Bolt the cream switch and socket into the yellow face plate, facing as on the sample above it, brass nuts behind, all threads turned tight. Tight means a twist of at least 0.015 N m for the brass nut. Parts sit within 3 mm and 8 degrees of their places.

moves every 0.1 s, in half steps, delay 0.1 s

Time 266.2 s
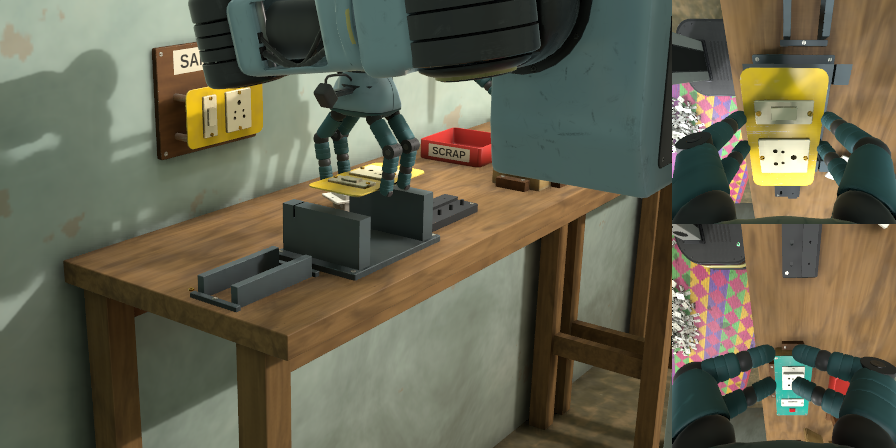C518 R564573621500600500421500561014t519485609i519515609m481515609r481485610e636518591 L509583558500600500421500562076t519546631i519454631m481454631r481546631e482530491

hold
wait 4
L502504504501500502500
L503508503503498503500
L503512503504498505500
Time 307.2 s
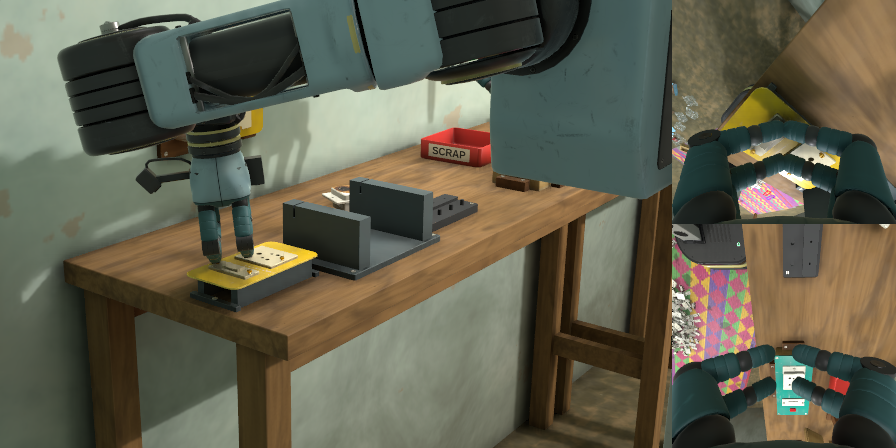C518 R565572621500600500421500561014t519485609i519515609m481515609r481485610e636518591 L470600523511599495524502597000t519506609i519494609m481495608r481505609e461535453

L489502479508660494500r500487489
L484502483506660493500t500491492i500515487m500513489r500487488
L481502486505660491500
L477502493503660492500t500490492i500516486m500514488r500486488
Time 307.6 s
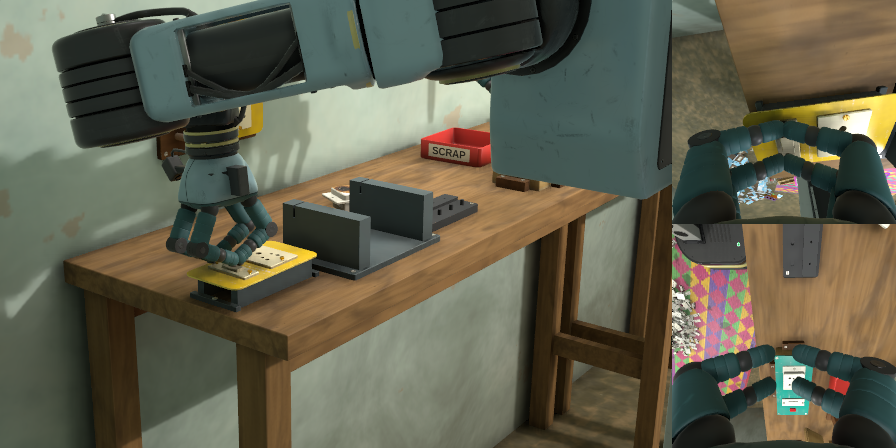C518 R565572621500600500421500561014t519485609i519515609m481515609r481485610e636518591 L468600520508599491585498553000t519505609i519493609m481495608r481505608e460533452

L478502499501660493500i500516485m500514487r500485487
L478502505499660494500
L479502511498660496500t500489491i500517484m500515486r500485486
L481502512499652498500
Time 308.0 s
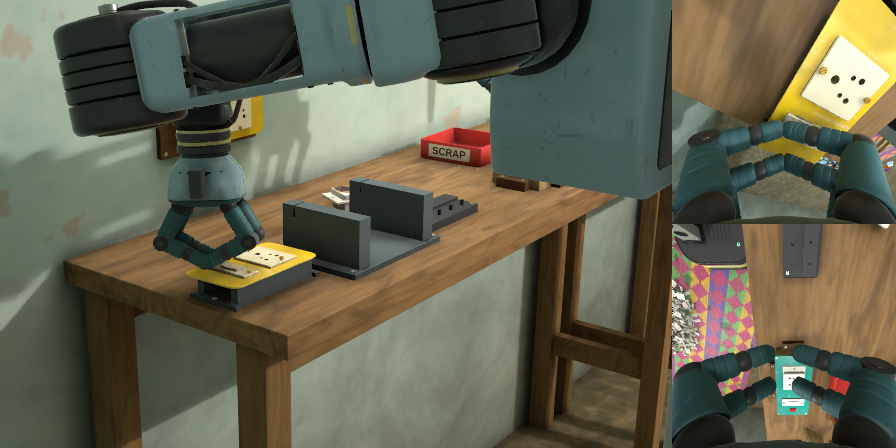C518 R565572621500600500421500561014t519485609i519515609m481515609r481485610e636518591 L463600520501599487590493457000t519505609i519493609m481495608r481505608e461531455

L490502511500612500500
L494502507
hold
L501502502498510501500i500518483r500484485
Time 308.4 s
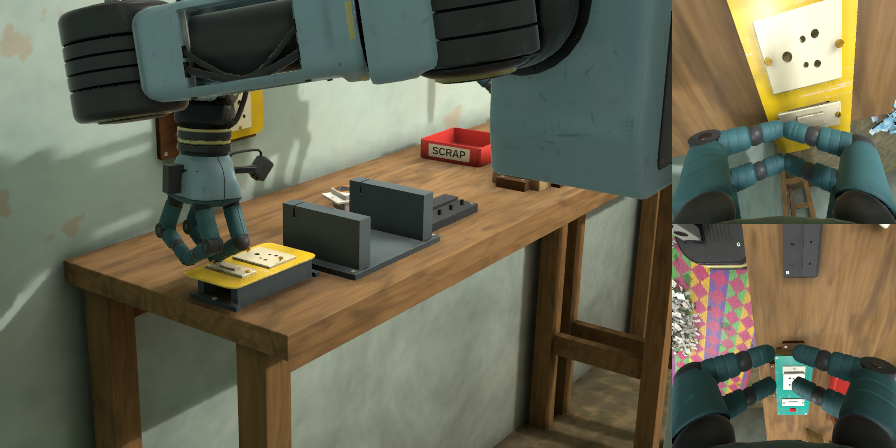C518 R565572621500600500421500561014t519485609i519515609m481515609r481485610e636518591 L462600521495599488560493420000t519505608i519493609m481495608r481505608e461530456

hold
hold
hold
hold
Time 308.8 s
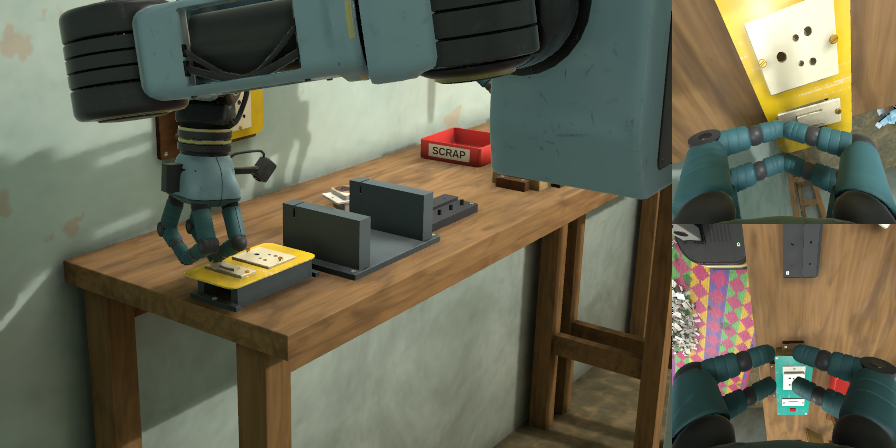C518 R565572621500600500421500561014t519485609i519515609m481515609r481485610e636518591 L461600521495599488558493419000t519505609i519493609m481495608r481505608e461530456

Lt500491493i500514487m500512489r500488489
L503498501500496500500t500497498i500505496m500504497r500495497
L504494500500484500500t500501500i500499500m500499500r500501500
L505490498500464500500t500503500i500496500m500497500r500503500
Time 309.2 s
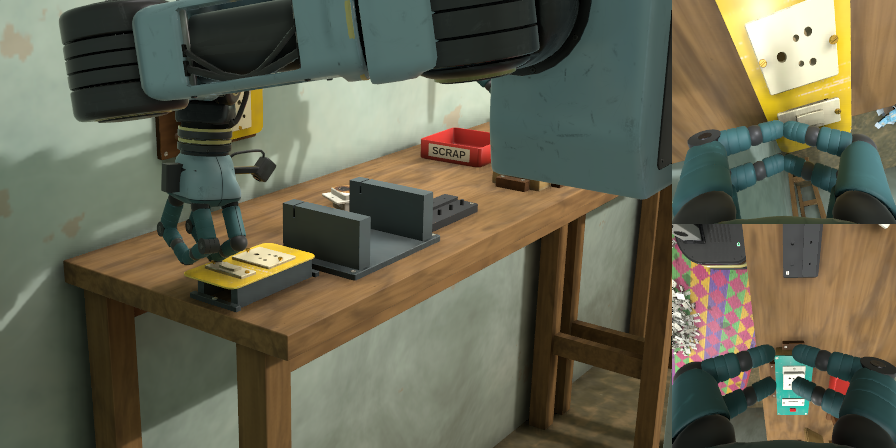C518 R565572621500600500421500561014t519485609i519515609m481515609r481485610e636518591 L462600521496599487562493422000t519506609i519493609m481494609r481506609e461530456

L510490493500426500500t500509500i500492500m500492500r500508500e493498470
L518494490500390500500r500508500e493498464
L522498490501366502500m500494500
L526500495500354504500
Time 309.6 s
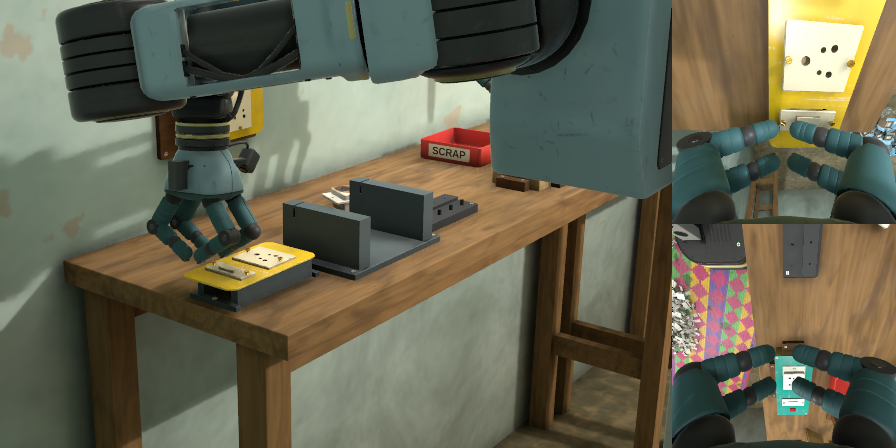C518 R565572621500600500421500561014t519485609i519515609m481515609r481485610e636518591 L464599519503599487595493470012t519514609i519486609m481487609r481514609e460530455

L526502500501350506500
L526502504499348507500
L526502508497348508500
L523500514494348507500
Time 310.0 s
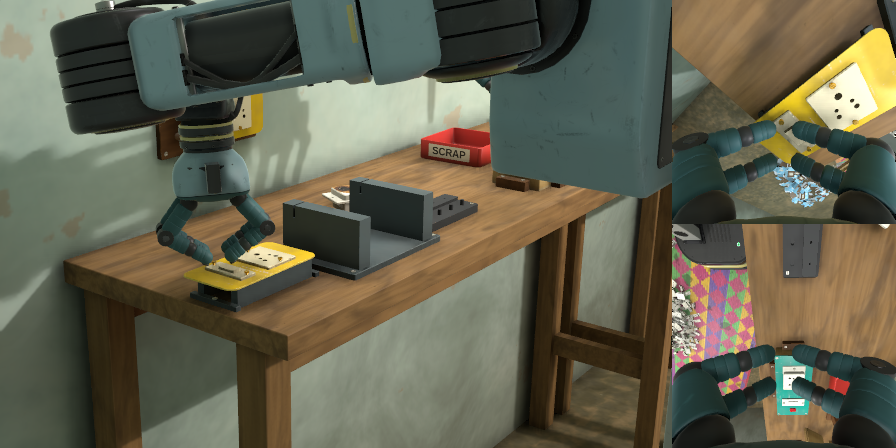C518 R565572621500600500421500561014t519485609i519515609m481515609r481485610e636518591 L468599520508599491586498551013t519515609i519485609m481486609r481515609e460532452

L521500517492348508500
L516500521492346506500
L512502523491346504500
L507502525490346502500
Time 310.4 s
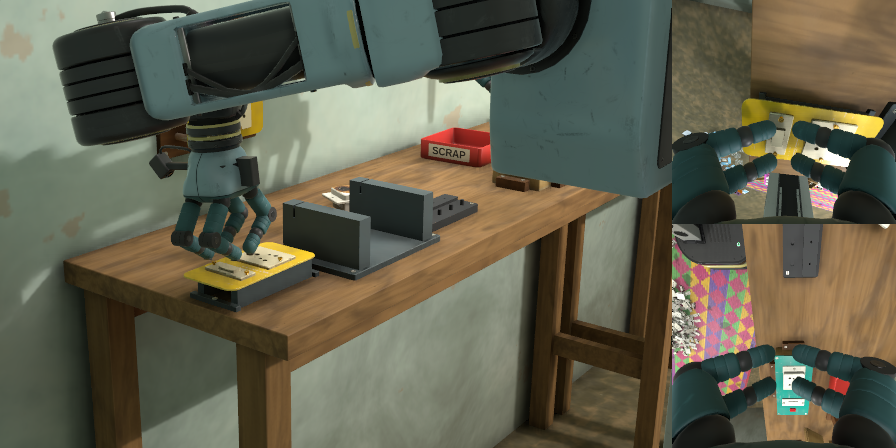C518 R565572621500600500421500561014t519485609i519515609m481515609r481485610e636518591 L470599523511599495518503598013t519515609i519485609m481486609r481515609e461534453

L500502526491348500500
L497502523493348499500
L493500523496348500500
L486502519497348499500e495504463
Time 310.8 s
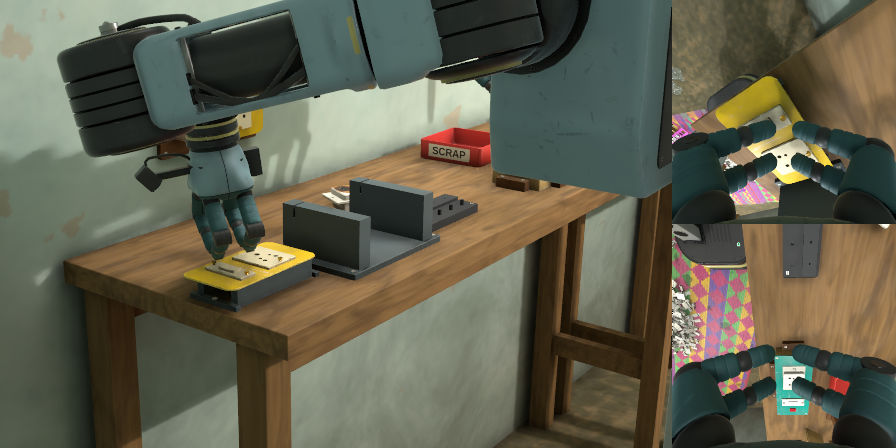C518 R565572621500600500421500561014t519485609i519515609m481515609r481485610e636518591 L470599526513599500447507585013t519515609i519485609m481486609r481515609e461536453

L483502516500348500500
L481502512501346502500
L481500506502346504500
L479500503501346506500
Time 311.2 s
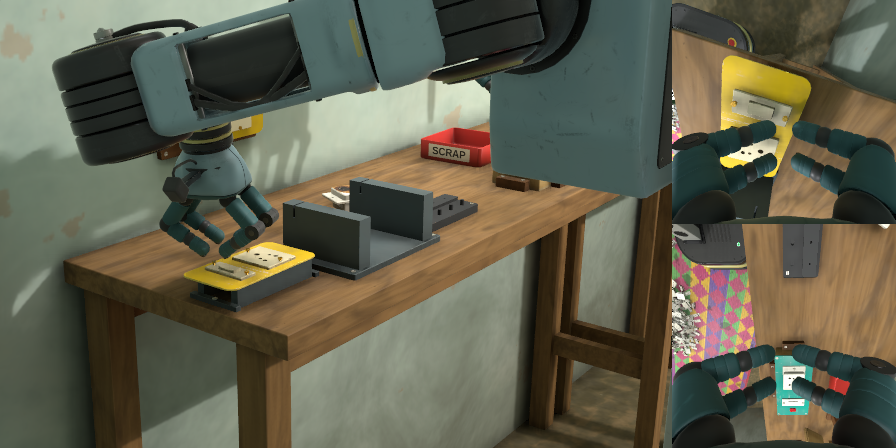C518 R565572621500600500421500561014t519485609i519515609m481515609r481485610e636518591 L466599529507599510401506516013t519515609i519485609m481486609r481515609e461537450

L479500496499348507500
L480502494497348508500
L484502489495348509500
L487502486494352507500
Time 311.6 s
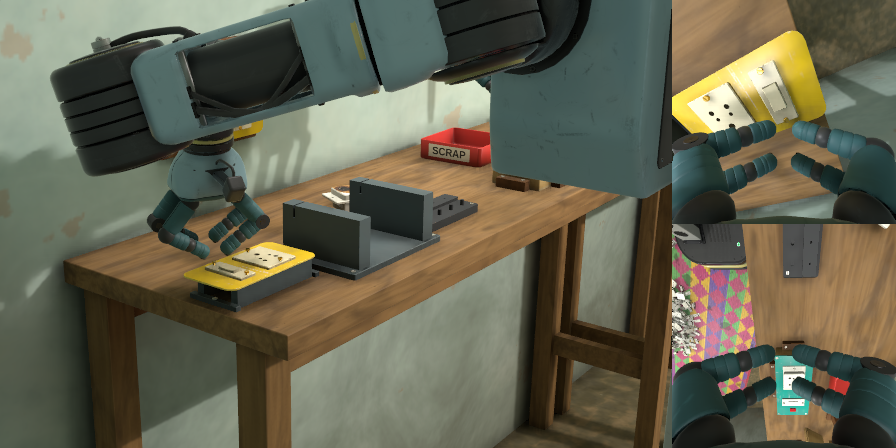C518 R565572621500600500421500561014t519485609i519515609m481515609r481485610e636518591 L462599527493599508429501429013t519515609i519485609m481486609r481515609e462538450

L493508488494382507500
L496512491495418504500
L498512496497456503500
hold
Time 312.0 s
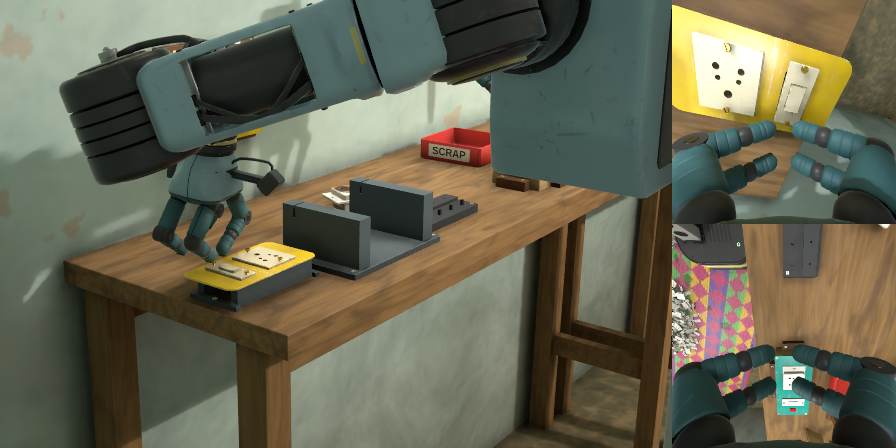C518 R565572621500600500421500561014t519485609i519515609m481515609r481485610e636518591 L461600526489599502466498406013t519515609i519485609m481486609r481515609e463540452

L502504499500492500500
hold
hold
hold
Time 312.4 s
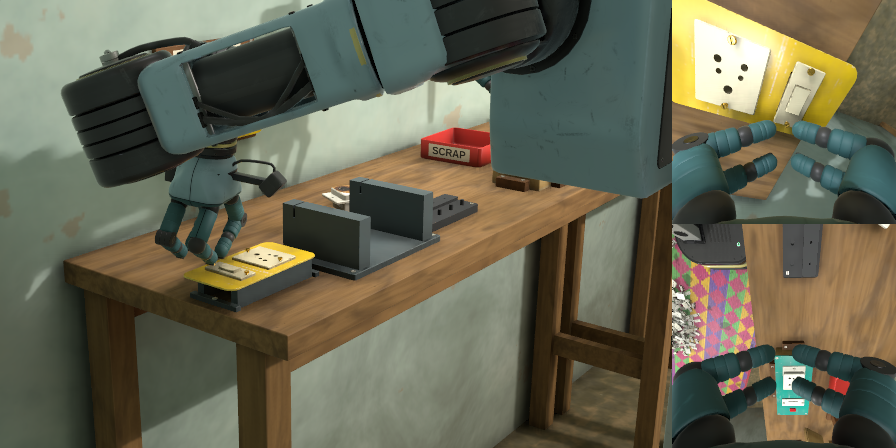C518 R565572621500600500421500561014t519485609i519515609m481515609r481485610e636518591 L461600525489599501469498405013t519515609i519485609m481486609r481515609e463541452

L500502500
L499502498
hold
L501502497
hold
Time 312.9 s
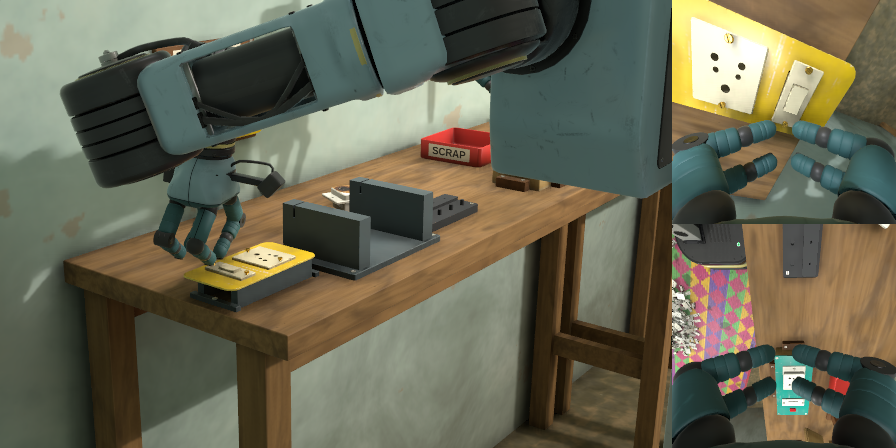C518 R565572621500600500421500561014t519485609i519515609m481515609r481485610e636518591 L460600525489599501469498405013t519515609i519485609m481486609r481515609e463541451

hold
hold
Lt500495500i500505500m500505500r500495500
hold
Lt500495500i500505500r500495500
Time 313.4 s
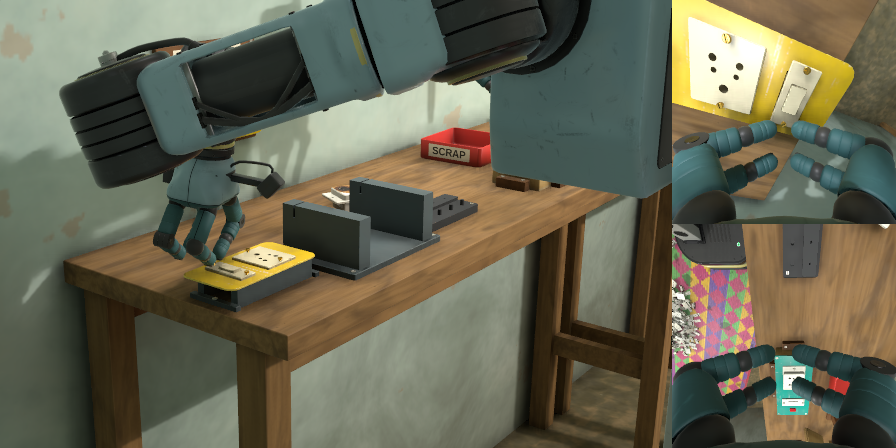C518 R565572621500600500421500561014t519485609i519515609m481515609r481485610e636518591 L460600525489599501469498405005t519511609i519489609m481489609r481511609e463541451

Lt500495500i500505500m500505500r500495500
Lt500495500i500505500m500505500r500495500
Lt500495500i500505500m500505500r500495500
Lt500499499i500503498m500502499r500498498
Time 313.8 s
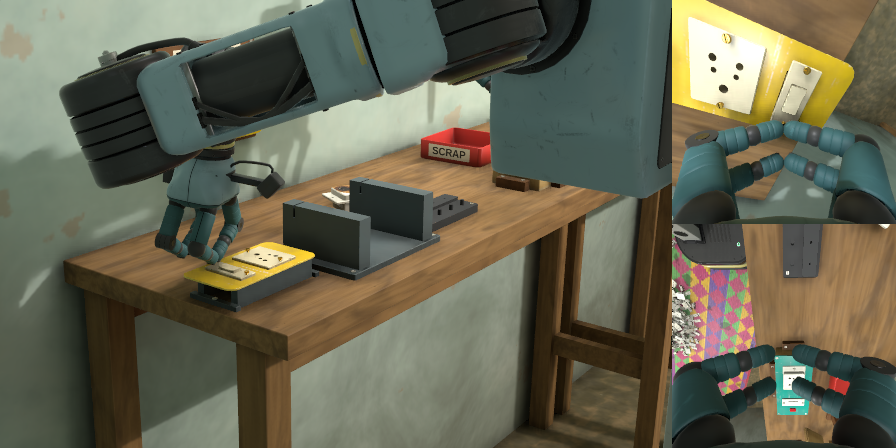C518 R565572621500600500421500561014t519485609i519515609m481515609r481485610e636518591 L460600525489599501469498405000t519506609i519493610m481493609r481507610e463541451

L503502503500508500500t500499499i500503498m500502499r500497498
L507502510502550499500t500498498i500505496m500504497r500496496e492488471
L511502515505598498500t500497498r500495497e489484465
L516502517507634495500e489482459
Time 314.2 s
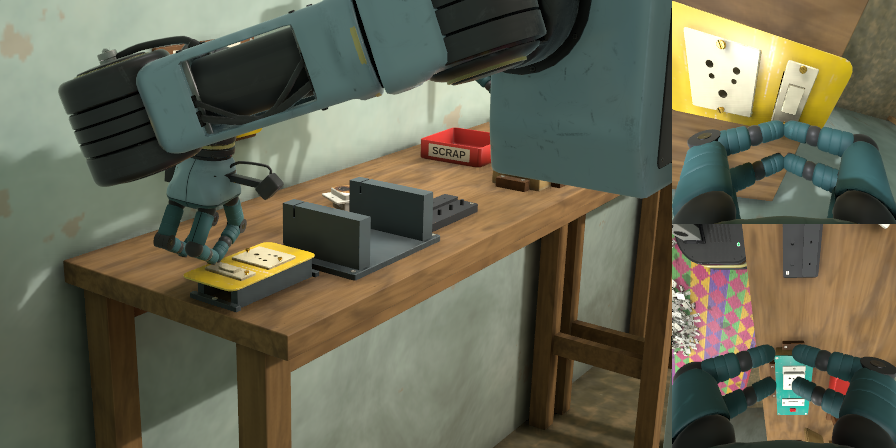C518 R565572621500600500421500561014t519485609i519515609m481515609r481485610e636518591 L461601526491599506441499419000t519506609i519494609m481494609r481506609e462540451

L521502517508650492500i500505497m500504497r500495497
L523502514505656491500t500496497i500506496m500505496r500495496
L524502509503658492500r500494496
L526502504501660493500t500495497i500507495m500506495r500494495
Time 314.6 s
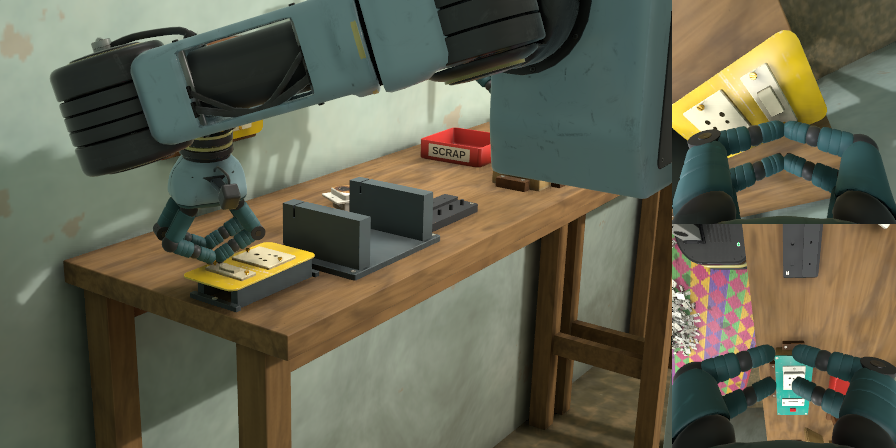C518 R565572621500600500421500561014t519485609i519515609m481515609r481485610e636518591 L465601528504599511400505492000t519506609i519494609m481494608r481506609e461538449

L528502499501660493500r500493495
L525502493500660496500i500508494m500507495
L523502488501660497500t500494496i500509493r500492494
L520502485503660501500m500508494
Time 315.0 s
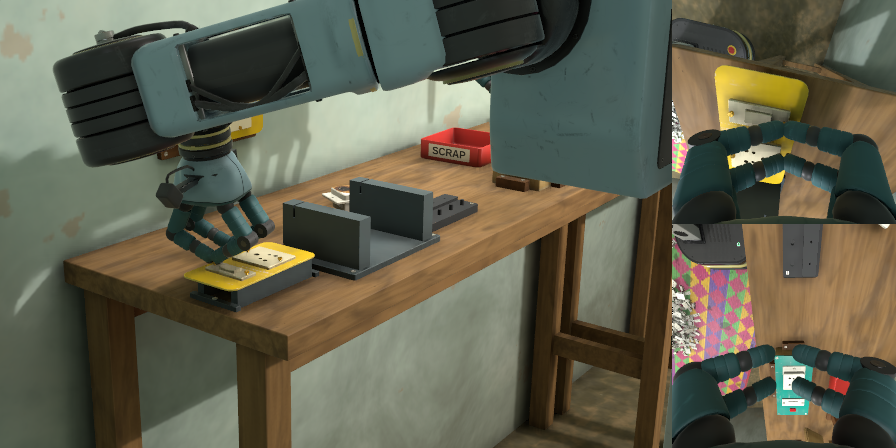C518 R565572621500600500421500561014t519485609i519515609m481515609r481485610e636518591 L469601527513599503431507572000t519506609i519494609m481494608r481505608e461537452

L515502480503662503500i500510492r500491493
L512502477505660502500t500493495i500511492m500509493
L505502476506660499500
L499502477508660499500i500512491m500510492r500490492
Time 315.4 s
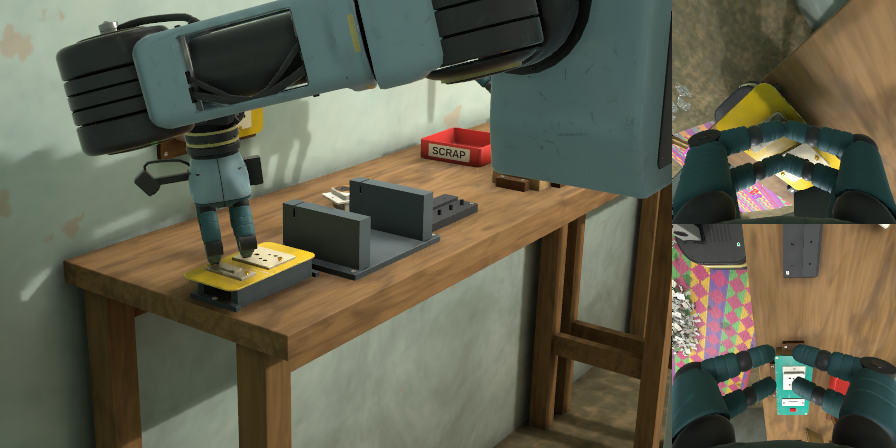C518 R565572621500600500421500561014t519485609i519515609m481515609r481485610e636518591 L470601523511599495513503599000t519506609i519494609m481495608r481505608e461535453

L494502476509660496500
L489502479508660494500t500492494i500513489m500511491r500489491
L484502483508660492500
L482502488505660491500t500491493i500514488m500512490r500488490
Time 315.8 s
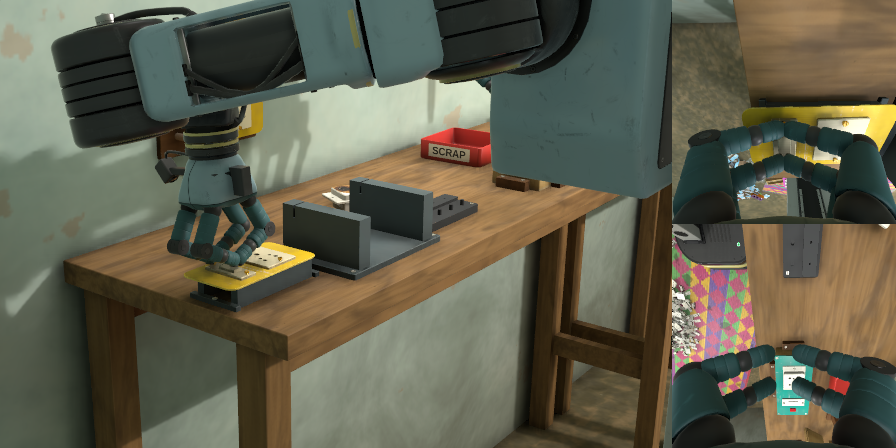C518 R565572621500600500421500561014t519485609i519515609m481515609r481485610e636518591 L468601519508599492579498562000t519506609i519494609m481495608r481505608e460533452

L480502494502660490500e494482487
L478502499499660494500t500490492i500515487m500513489r500487488
L477502503498662495500
L478502510498662496500i500516485m500514488r500486487
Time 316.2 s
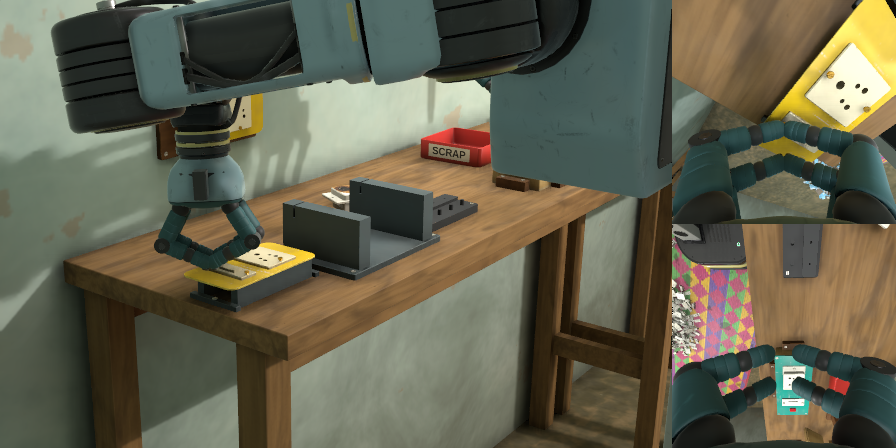C518 R565572621500600500421500561014t519485609i519515609m481515609r481485610e636518591 L464601519503599488597494478000t519506609i519494609m481495608r481505608e460531454

L481502512499652498500
L488502512500610500500t500489491i500517484m500514487r500485486
L495502509498564501500
Lt500489490m500515486
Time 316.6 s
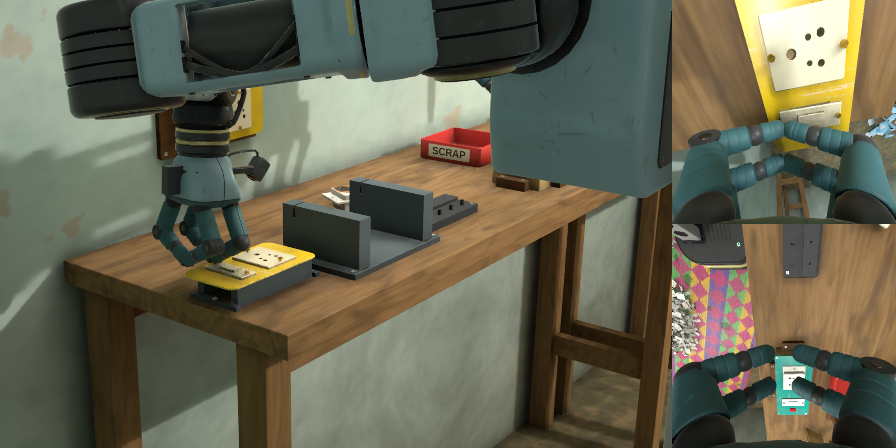C518 R565572621500600500421500561014t519485609i519515609m481515609r481485610e636518591 L461601520495599488562493422000t519506609i519494609m481495608r481505608e460529456

L501502502
hold
hold
hold
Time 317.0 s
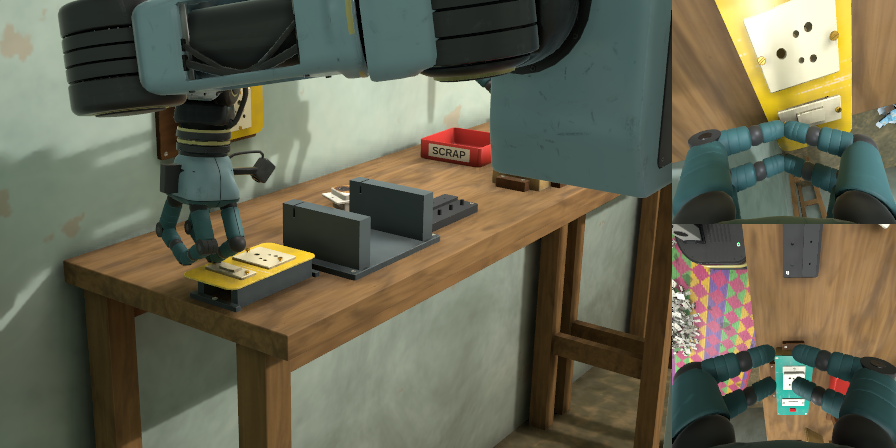C518 R565572621500600500421500561014t519485609i519515609m481515609r481485610e636518591 L461601520495599488558493419000t519506609i519494609m481495608r481505608e460529456

L503498501
L503496501
hold
hold
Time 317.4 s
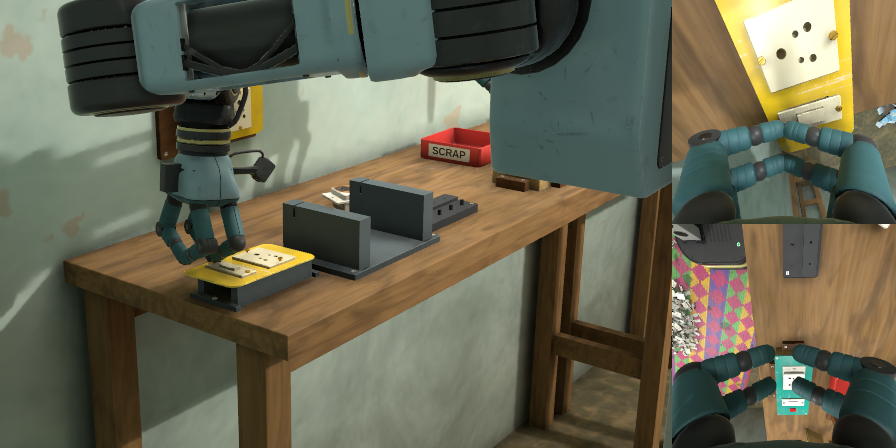C518 R565572621500600500421500561014t519485609i519515609m481515609r481485610e636518591 L461600520495599488558493419000t519506608i519494609m481495608r481505608e460529456

L503498501
hold
Lt500489491i500518482
hold
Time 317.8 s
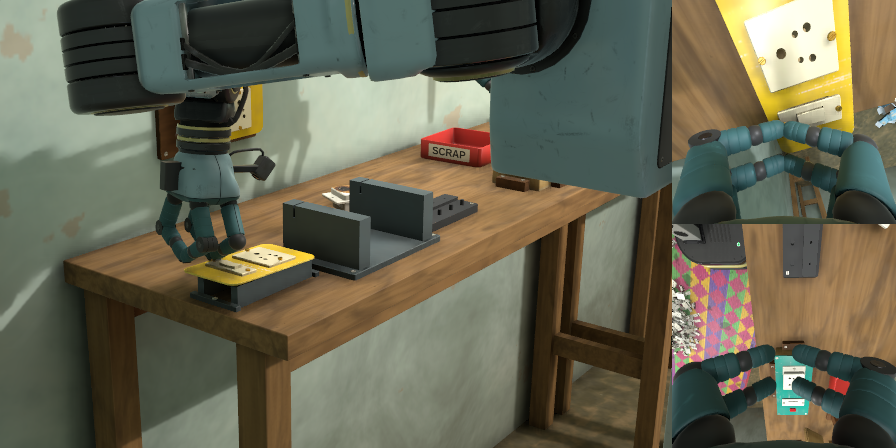C518 R565572621500600500421500561014t519485609i519515609m481515609r481485610e636518591 L461600520495599488558493419000t519506608i519494609m481495608r481505608e460529456

hold
L498504496
L494506492
L492506486
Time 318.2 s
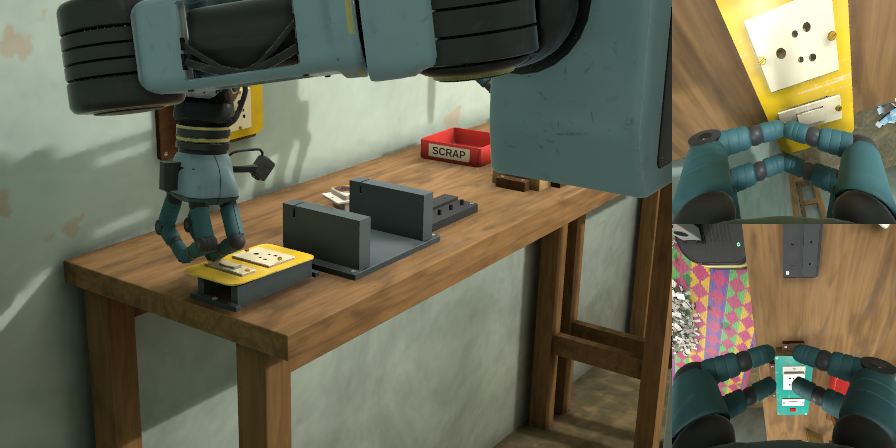C518 R565572621500600500421500561014t519485609i519515609m481515609r481485610e636518591 L461600520495599488558493419000t519506608i519494609m481495608r481505608e460529455

L488506483
L487504480
L484502479
L487504480
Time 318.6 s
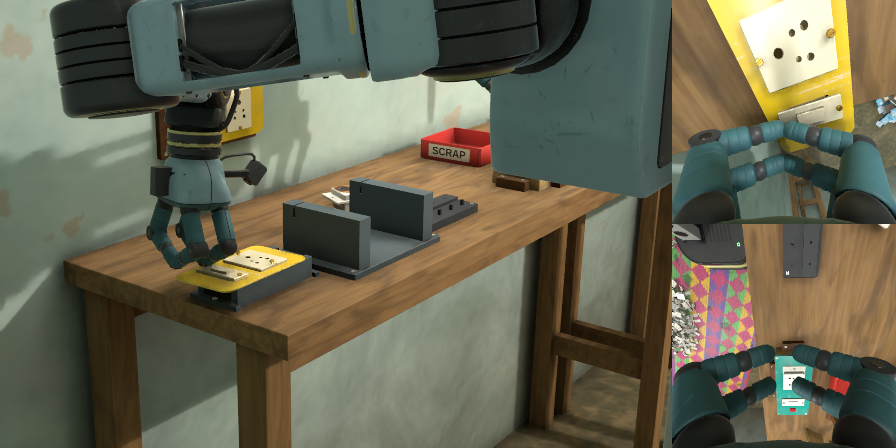C518 R565572621500600500421500561014t519485609i519515609m481515609r481485610e636518591 L458601517495599488558493419000t519506608i519494609m481495608r481505608e460529452

L488506483
L493508490
L498508496
L503506501
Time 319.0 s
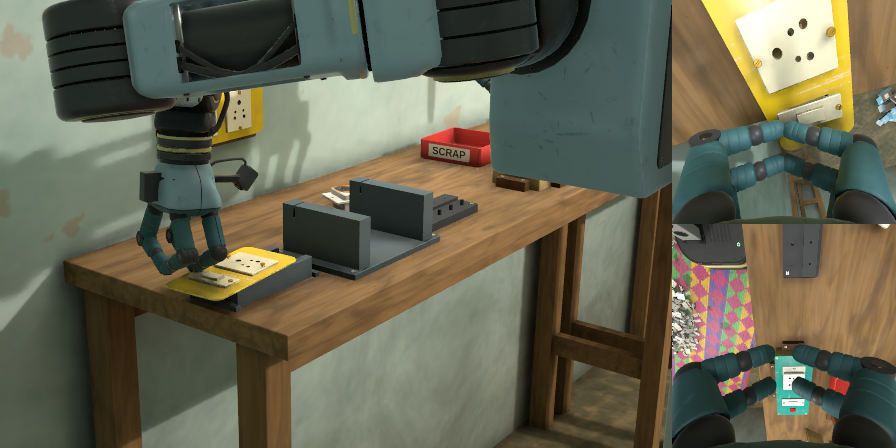C518 R565572621500600500421500561014t519485609i519515609m481515609r481485610e636518591 L456602514495599488558493419000t519506608i519494609m481495608r481505608e459529450

L504504505
L508502508
L508502509
hold
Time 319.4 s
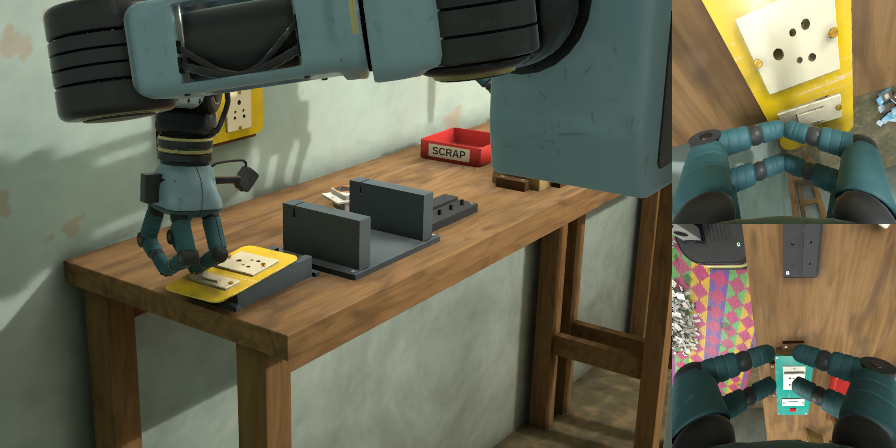C518 R565572621500600500421500561014t519485609i519515609m481515609r481485610e636518591 L457602515495599488558493419000t519506608i519494609m481495608r481505608e459529451

Lt500490492
L503504503
L503504503
hold
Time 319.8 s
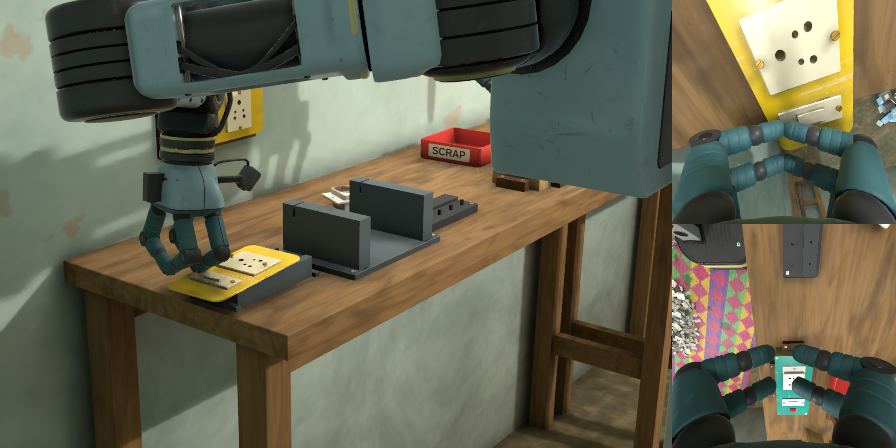C518 R565572621500600500421500561014t519485609i519515609m481515609r481485610e636518591 L457602515495599488558493419000t519506608i519494609m481495608r481505608e459529451

hold
hold
hold
L503502501t500495496i500510491m500508493r500492493
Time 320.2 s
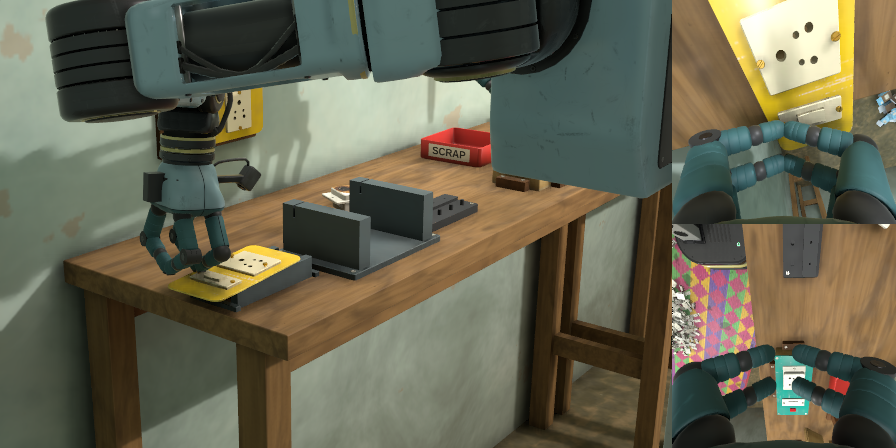C518 R565572621500600500421500561014t519485609i519515609m481515609r481485610e636518591 L457602516495599488558493419000t519506608i519494609m481495608r481505608e460529451

L503500501500496500500t500499500i500499500m500501500r500501500
L504496498500484500500t500502500i500498500m500498500r500502500
L505492498500472500500t500505500i500495500m500496500r500504500
L505492498500474500500t500508500i500492500m500492500r500507500
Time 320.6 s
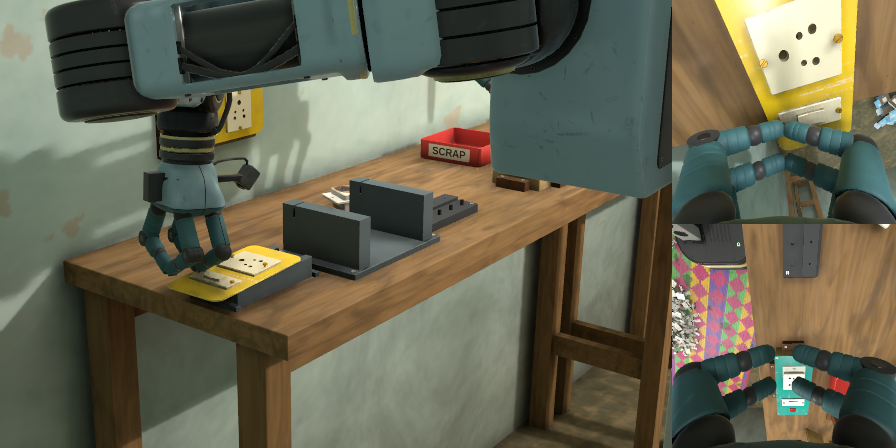C518 R565572621500600500421500561014t519485609i519515609m481515609r481485610e636518591 L458601515496599488564493423000t519508609i519492609m481493608r481508609e459529451

L504494498
Lm500494501
Lr500503500
hold
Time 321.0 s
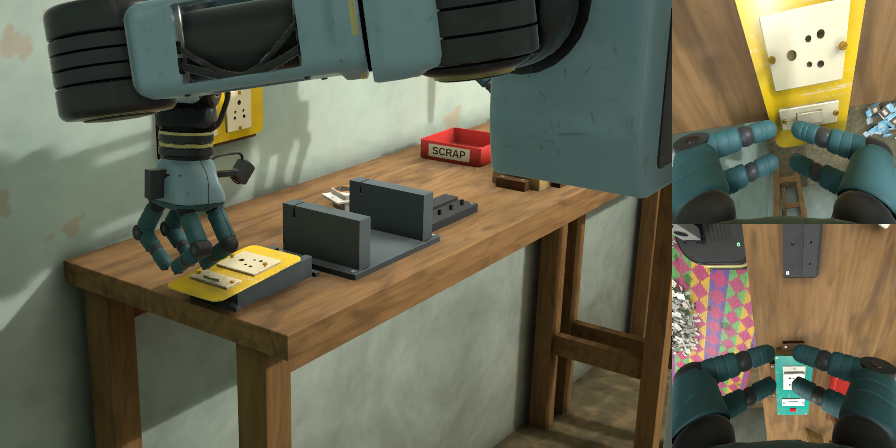C518 R565572621500600500421500561014t519485609i519515609m481515609r481485610e636518591 L458600515497599487569493428013t519514609i519485610m481486609r481514609e459529451

hold
L509496496500452500500
L518492492499404498500
L526492489498366496500
L530494489497352497500
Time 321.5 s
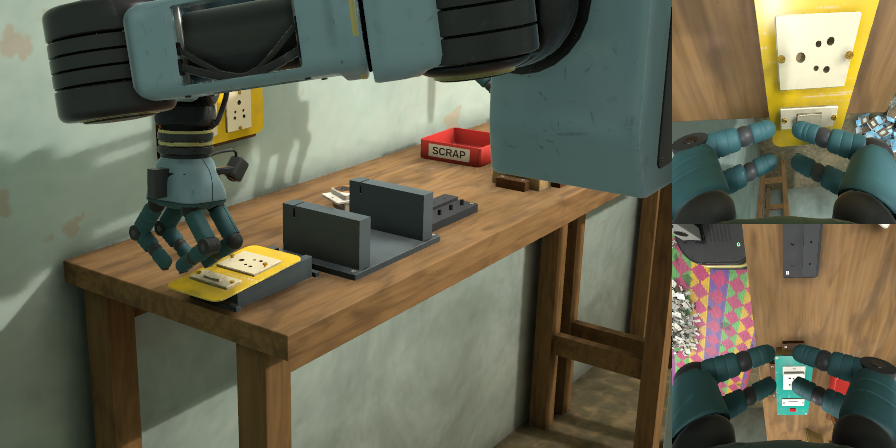C518 R565572621500600500421500561014t519485609i519515609m481515609r481485610e636518591 L459599514501599487587493452013t519514609i519485610m481486609r481515609e459530449

L534496492497346497500e496504451
L538498497497346497500
L538498501497344497500
L535500504496344495500
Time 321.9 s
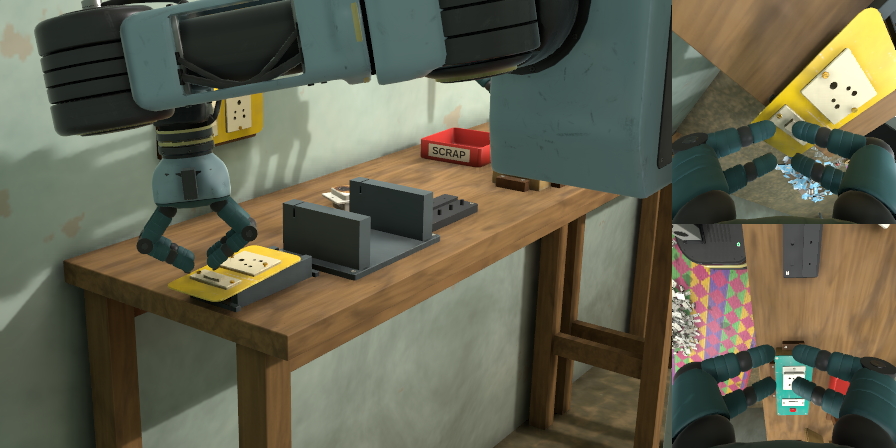C518 R565572621500600500421500561014t519485609i519515609m481515609r481485610e636518591 L464599513512599492594491534013t519514609i519485610m481486609r481515609e459531445

L530500509496344495500
L527500512494344496500
L523500514494344496500
L518500516494344496500
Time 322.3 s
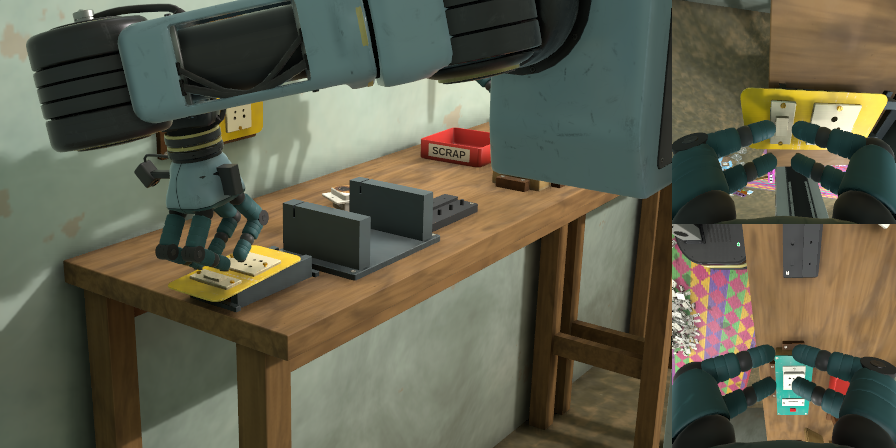C518 R565572621500600500421500561014t519485609i519515609m481515609r481485610e636518591 L469598514517599503535491593013t519514609i519485610m481486609r481515609e459532440

L512502517494344496500e502502460
L507502516493344494500e502500464
L504502514495344493500
L499502512495344493500
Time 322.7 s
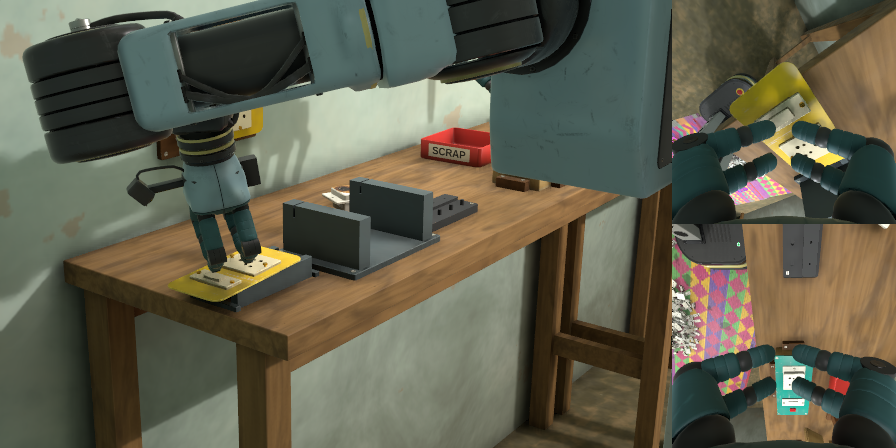C518 R565572621500600500421500561014t519485609i519515609m481515609r481485610e636518591 L471598517512599512451495587013t519514609i519485610m481486609r481515609e459533438

L494502507495344493500
L492502501494344492500
L490502498494344492500
L490502491494344492500e502506475
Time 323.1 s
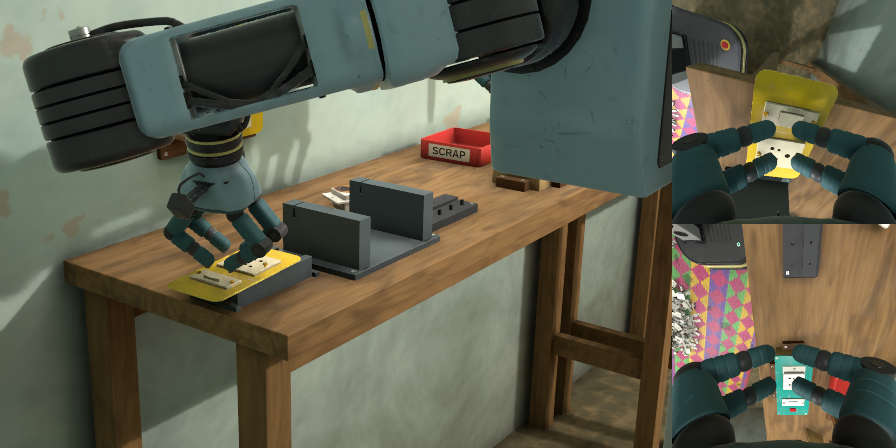C518 R565572621500600500421500561014t519485609i519515609m481515609r481485610e636518591 L469598518502599516400500508013t519514609i519485610m481486609r481515609e460535437

L492504486495344493500e502504475
L493502484497350493500
L495502485498378495500
L499502487498410496500
